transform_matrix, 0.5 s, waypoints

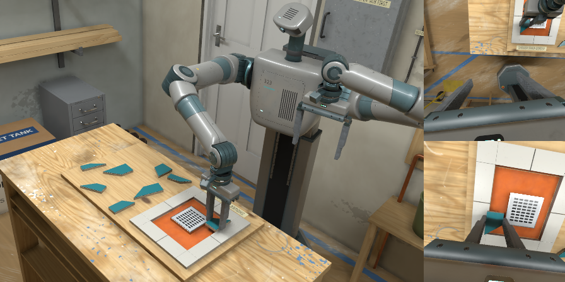R 650 62 51, 0 0 -100, -18 -98 0, 47. L 444 275 328, 0 0 -100, 0 -100 0, 128. Camera 1594 582 974, -74 -44 -50, -55 83 8
right matrix: 0.983 -0.184 -0.001 0.650 -0.184 -0.983 0.001 0.062 -0.001 -0.001 -1.000 0.051; gripper: 0.047
left matrix: 1.000 0.000 -0.002 0.444 0.000 -1.000 0.000 0.275 -0.002 0.000 -1.000 0.328; gripper: 0.128

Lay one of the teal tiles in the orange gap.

right matrix: 0.983 -0.183 -0.001 0.650 -0.183 -0.983 0.001 0.061 -0.001 -0.001 -1.000 0.051; gripper: 0.040
left matrix: 1.000 0.000 -0.001 0.444 0.000 -1.000 0.001 0.275 -0.001 -0.001 -1.000 0.328
